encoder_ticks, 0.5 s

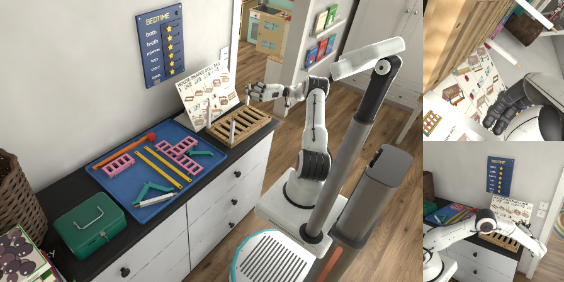R joints 58 57 72 49 115 102, 666 -435 162, 100 -1 1, 1 100 0, 25, tips 22 44 177, 34 90 178, 9 90 178, -14 59 91, -30 55 83. Torso joints 571. Base. Camera -156 869 1086, 49 -57 -67, -75 -66 2
2712,2702,2868,2608,3353,3208,25,22,44,177,34,90,178,9,90,178,-14,59,91,-30,55,83,571,0,0,2048

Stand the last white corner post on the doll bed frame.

2731,2674,2908,2584,3373,3184,24,21,44,177,34,90,178,9,90,178,-14,57,94,-30,55,84,571,0,0,2048
